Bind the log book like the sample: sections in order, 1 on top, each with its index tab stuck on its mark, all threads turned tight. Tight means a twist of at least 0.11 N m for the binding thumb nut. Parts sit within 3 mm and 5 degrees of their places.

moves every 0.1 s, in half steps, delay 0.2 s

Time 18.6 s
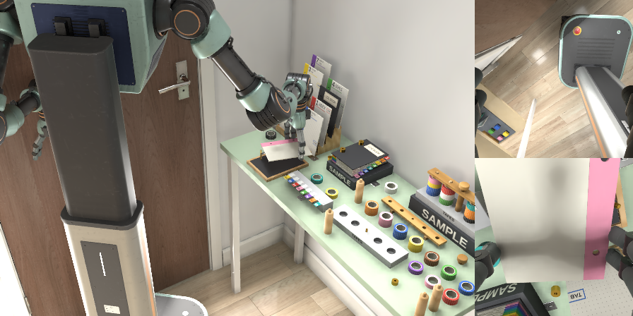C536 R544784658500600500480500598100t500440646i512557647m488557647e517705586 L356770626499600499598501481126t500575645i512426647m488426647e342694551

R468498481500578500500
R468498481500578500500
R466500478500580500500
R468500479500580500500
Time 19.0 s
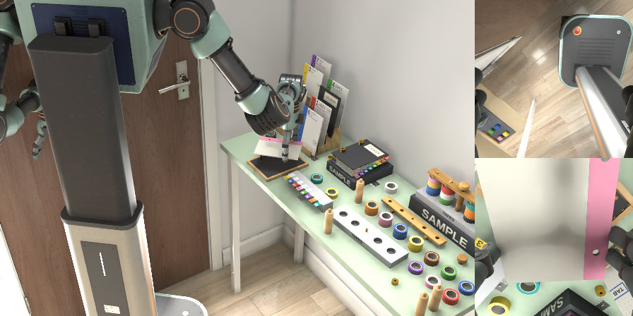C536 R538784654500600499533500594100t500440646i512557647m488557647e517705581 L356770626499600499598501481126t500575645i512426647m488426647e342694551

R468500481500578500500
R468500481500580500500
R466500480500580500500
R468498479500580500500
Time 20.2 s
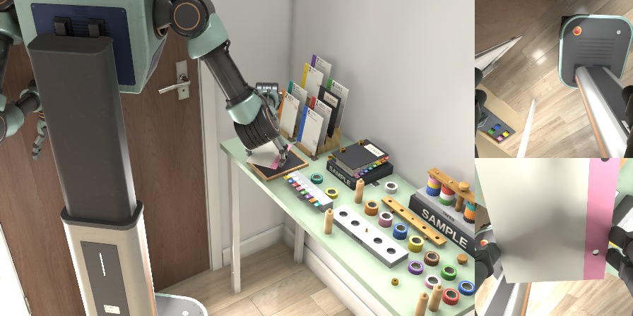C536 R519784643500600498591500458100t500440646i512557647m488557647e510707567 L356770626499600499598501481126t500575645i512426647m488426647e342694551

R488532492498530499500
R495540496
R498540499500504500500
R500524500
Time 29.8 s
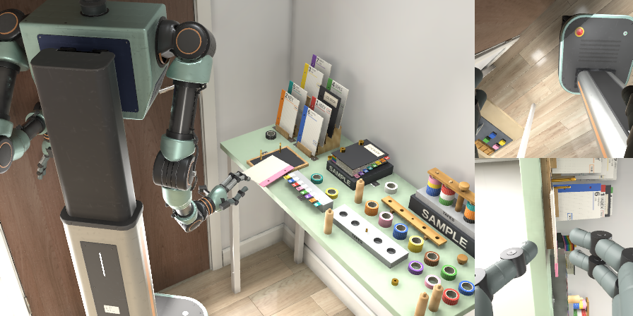C536 R501801628573500568500400500030t500476645i512523647m488522647e456730554 L356789626499600499598501481126t500575645i512426647m488426647e341713551

hold
R511500511t500505500i500495500m500495500
R521500520
R526500526t500505500i500495500
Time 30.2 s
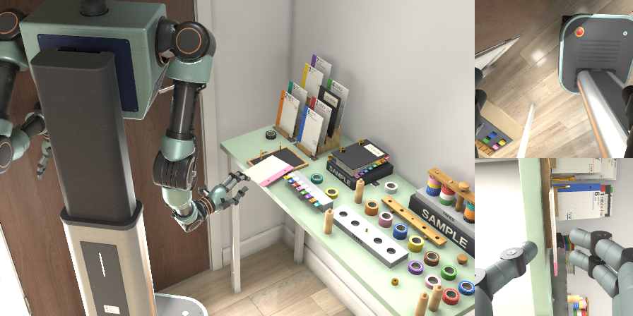C536 R501801628573500568501400500030t500476645i512523647m488522647e456730554 L355789626499600499598501481126t500575645i512426647m488426647e341712551

R527500524t500502499i500498499m500497499
R527500524501500498500t500507497i500494498m500494498
R523500521t500502499i500498499m500498499
R513500514t500506499i500496499m500496499
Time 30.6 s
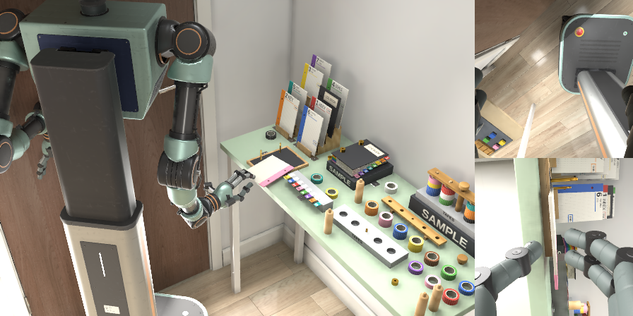C536 R506801633573500568500400500020t500481645i512518646m488518647e459731556 L356789626499600499598501481126t500575645i512426647m488426647e341712551

Rt500507498i500495498m500494498
Ri500495499m500495499
Rt500495502i500503502m500504502
Rt500498503i500501502m500501502
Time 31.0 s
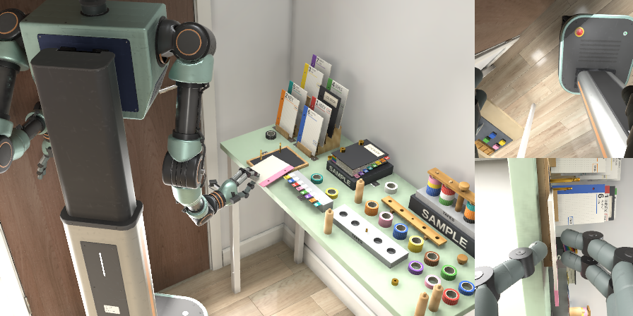C536 R509801636573499568500400500010t500487643i512514645m488513645e461732558 L356789626499600499598501481126t500575645i512426647m488426647e341712551

Rt500499503i500499502m500499502
hold
Rt500504500i500496500m500495500
Rt500505500i500495500m500495500
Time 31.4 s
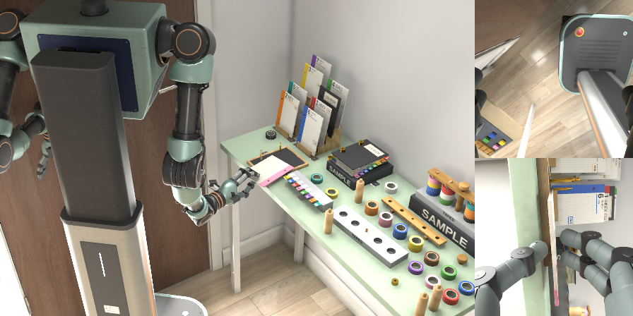C536 R509801636573499568500400500010t500486645i512513646m488513647e461732558 L356789626499600499598501481126t500575645i512426647m488426647e341712551

Rt500505500i500495500m500495500
Rt500505500i500495500m500495500
Rt500501499i500499499m500498499
Rt500507497i500496498m500494497
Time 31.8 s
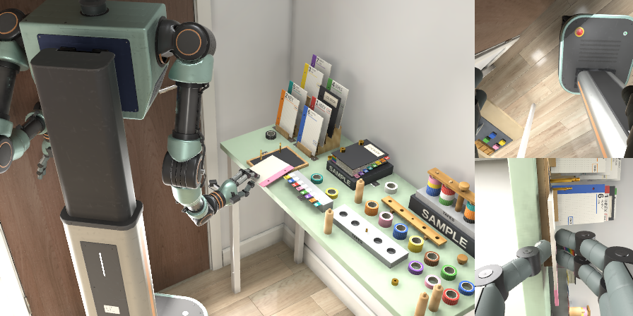C536 R509801636573499568500400500001t500490646i512509647m488508647e461732558 L356789626499600499598501481126t500575645i512426647m488426647e341712551

Rt500513493i500491495m500490494
Rt500516492i500489495m500487494
Ri500489495
Ri500489495
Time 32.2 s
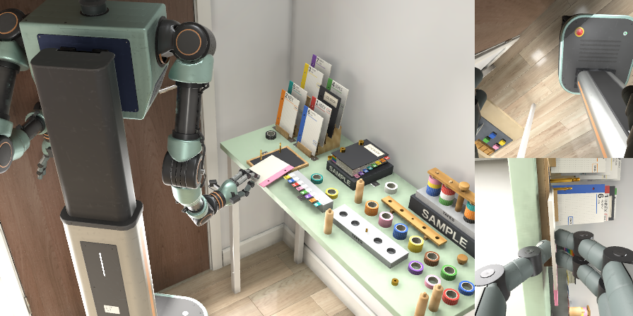C536 R509801636573499568500400500000t500492645i512507646m488507647e461732558 L356789626499600499598501481126t500575645i512426647m488426647e341712551

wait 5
R500498500
R500488500
R500474500
R500456500
R500442500499500498500
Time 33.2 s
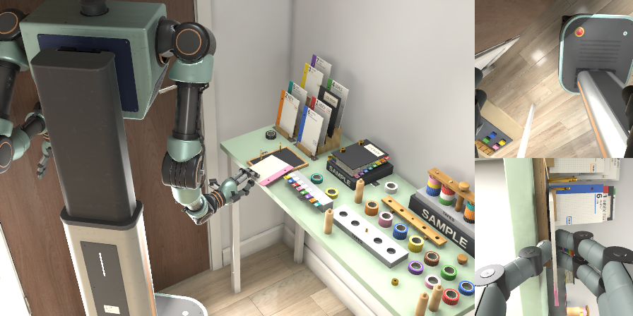C536 R509800636573499568500400500000t500492645i512507646m488507646e461732557 L356789626499600499598501481126t500575645i512426647m488426647e341712551

R500444500490500491500
R500456500479500480500
R498472499464500465500
R498480499452500454500
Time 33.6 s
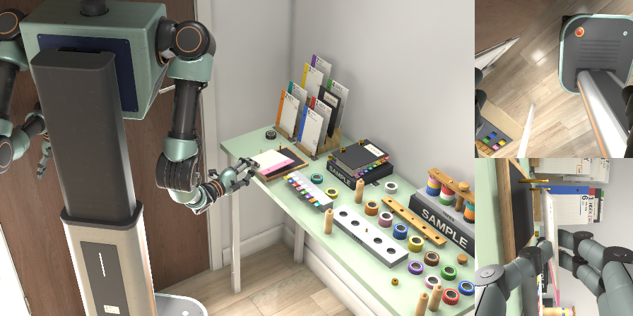C536 R509789636573500568496400505000t500492645i512507646m488507647e459727548 L355789626499600499598501481126t500575645i512426647m488426647e341712551

R498486499446500448500
R498486499440500444500
R500488500439500444500
R500490500440500444500
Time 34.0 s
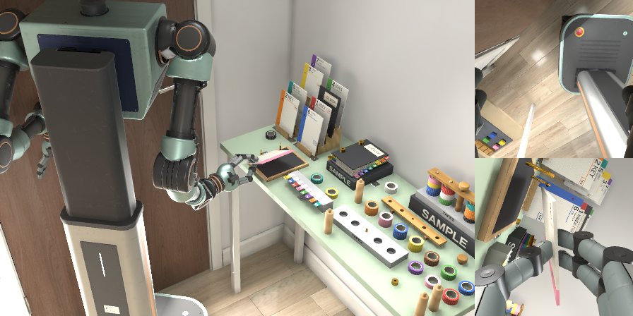C536 R509785635573499568468411533000t500492645i512507646m488507647e458725545 L356789626499600499598501481126t500575645i512426647m488426647e341712551

R500490500441500443500
R498494499440500444500
R500496500440502444500
R500498500440502444500
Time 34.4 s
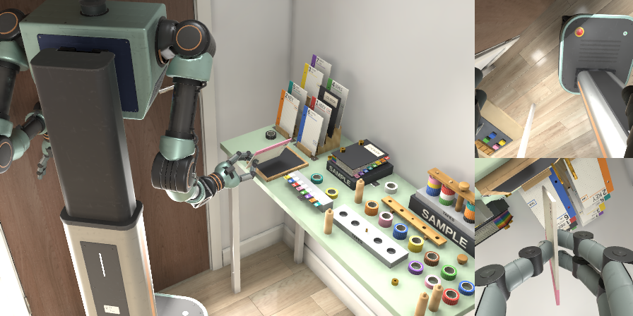C536 R508783635573499568437460567000t500492645i512507646m488507647e457724543 L356789626499600499598501481126t500575645i512426647m488426647e341712551

R499500502440500444500
R499500502440500444500
R502500501440500444500
R502502501440500444500
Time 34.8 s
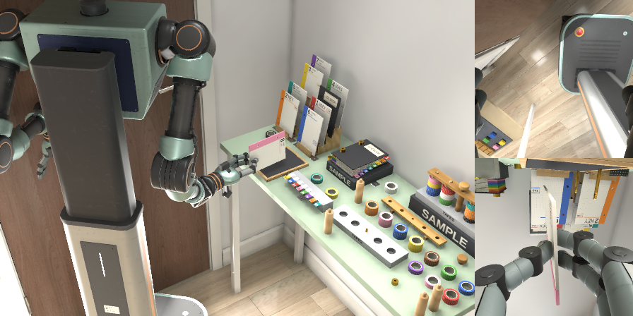C536 R508783635573500568433519572000t500492645i512507646m488507647e457724543 L355789626499600499598501481126t500575645i512426647m488426647e341712551

R500506500439500444500
R499506502440500444500
R499506502440500444500
R499506502440500444500
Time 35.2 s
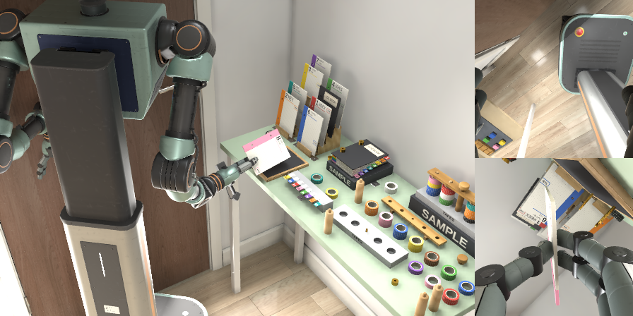C536 R508783635573500568452571552000t500492645i512507646m488507647e457724544 L356789626499600499598501481126t500575645i512426647m488426647e341712551

R500506500446502448500
R500506500450502453500
R500506500462500465500
R502504501475500477500
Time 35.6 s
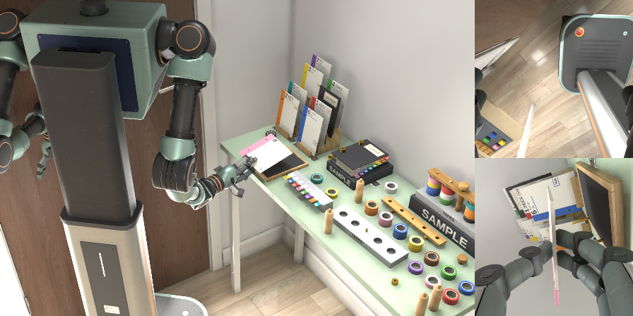C536 R508785635573499568486598516000t500492645i512507646m488507647e457725545 L356789626499600499598501481126t500575645i512426647m488426647e341712551

R502500501489500489500
R499498502497500497500
hold
R500500500
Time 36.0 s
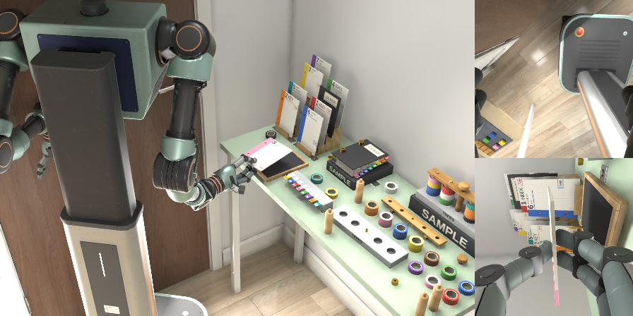C536 R508785635573499568500600501000t500492645i512507646m488507647e458725545 L356789626499600499598501481126t500575645i512426647m488426647e341712551

R500502500
R502516499498500501500
R504532495497498503500m500487494
R504542493497498503500
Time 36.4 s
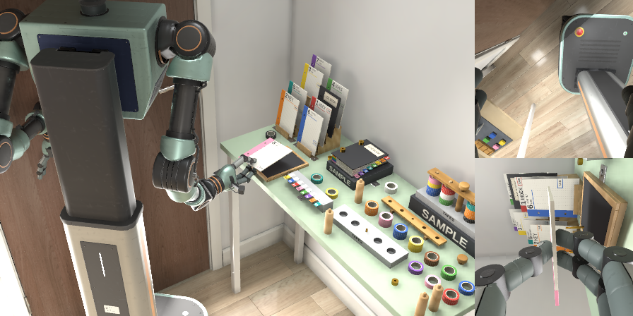C536 R508786635573500568500600500000t500492645i512507646m488507647e458725545 L355789626499600499598501481126t500575645i512426647m488426647e341712551

R504546493497498503500
R504546493496500505500
R504542495496500505500
R501532496
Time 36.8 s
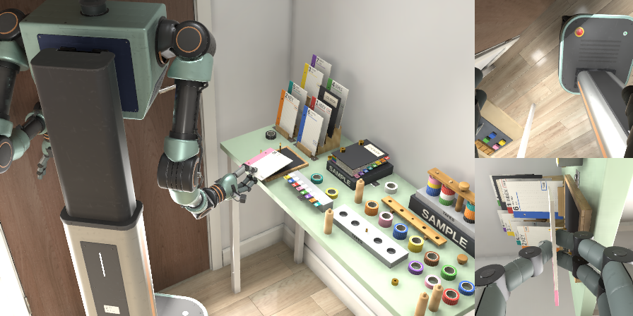C536 R509795633572503569498600498000t500492645i512507646m488507647e460727549 L356789626499600499598501481126t500575645i512426647m488426647e341712551

R500518500
R500508500
hold
hold
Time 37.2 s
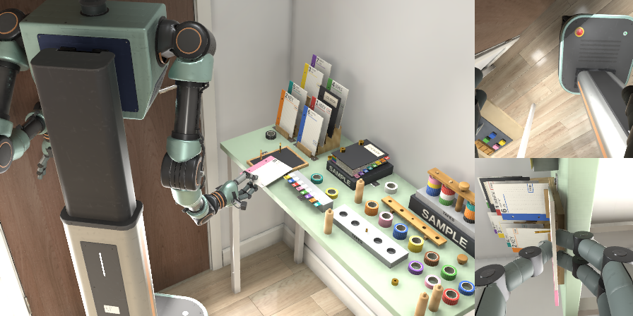C536 R509801633572505569496600497000t500492645i512507646m488507647e461730552 L356789626499600499598501481126t500575645i512426647m488426647e341712551

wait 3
R502500501
hold
hold
R499500502
hold
Rt500507497i500495498m500493497
Rt500501500i500499500m500499500
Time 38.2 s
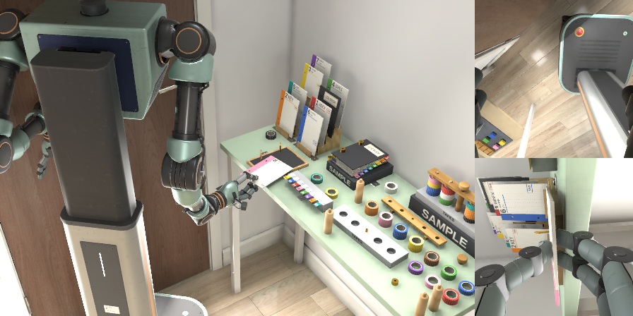C536 R510801633572505569496600497000t500492645i512507646m488507647e461730553 L356789626499600499598501481126t500575645i512426647m488426647e341712551

Rt500498500i500502500m500502500
Rt500497500i500503500m500503500
Rt500497499i500504499m500504499
Rt500492500i500508500m500508500
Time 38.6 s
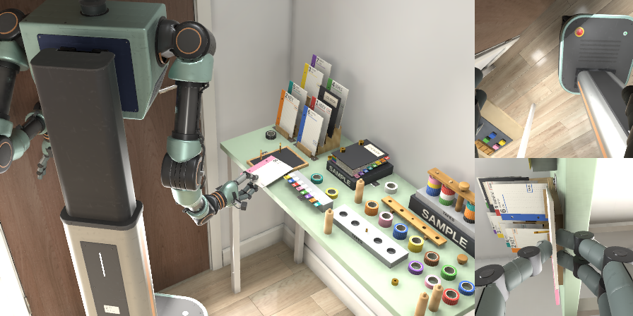C536 R510801633572505569496600497001t500490646i512509646m488509647e461730553 L356789626499600499598501481126t500575645i512426647m488426647e341712551

Rt500489500i500511500m500511500
Ri500509501
hold
hold
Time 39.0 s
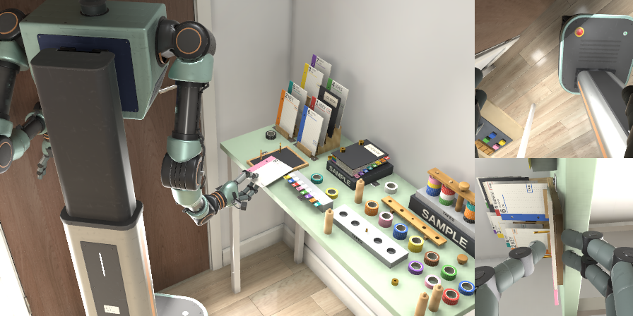C536 R510801633572505569496600497018t500482645i512517646m488517647e461730553 L356789626499600499598501481126t500575645i512426647m488426647e341712551

hold
Ri500501500
R492498492
R477498477
R465498468
